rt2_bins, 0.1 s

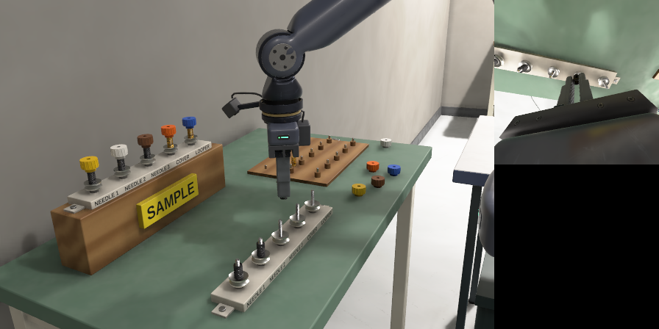R 466 267 91, 0 -1 -100, 49 -87 1, 12. Base. Camera 123 930 410, 50 -80 -35, -86 -51 -5

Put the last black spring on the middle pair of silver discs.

0 123 140 127 129 128 125 238 128 128 128
